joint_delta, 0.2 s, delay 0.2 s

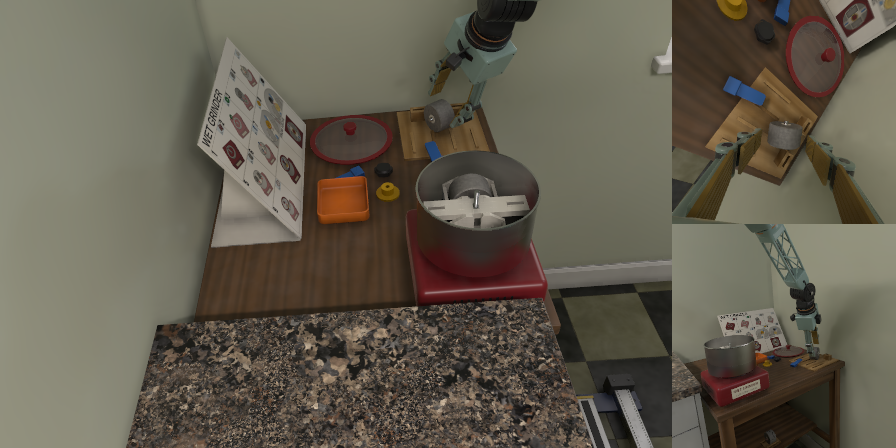R joints -19 66 70 16 18 66, 1087 386 92, 40 22 -89, 78 43 46, 86. Torso joints 242. Camera -89 592 850, 72 6 -69, -1 -100 -10

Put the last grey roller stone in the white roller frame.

R499526471499497502500
